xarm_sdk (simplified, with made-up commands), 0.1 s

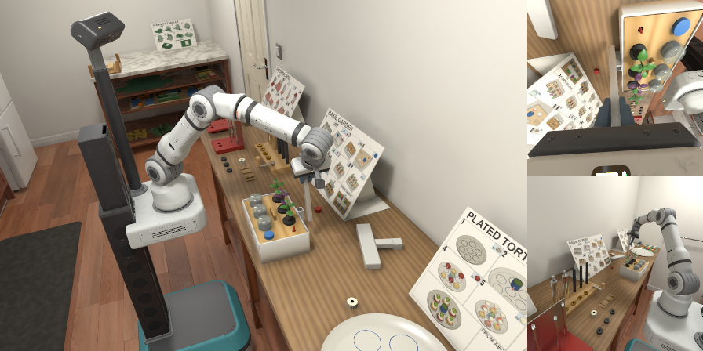R 487 -371 234, 4 56 -83, -100 6 -1, 15. Base. Camera 87 -1404 920, 21 83 -51, 95 -30 -10
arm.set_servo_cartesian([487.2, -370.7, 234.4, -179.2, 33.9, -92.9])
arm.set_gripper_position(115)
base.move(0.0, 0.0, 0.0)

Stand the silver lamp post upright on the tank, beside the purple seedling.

arm.set_servo_cartesian([477.9, -341.0, 250.8, -180.3, 43.3, -93.9])
arm.set_gripper_position(0)
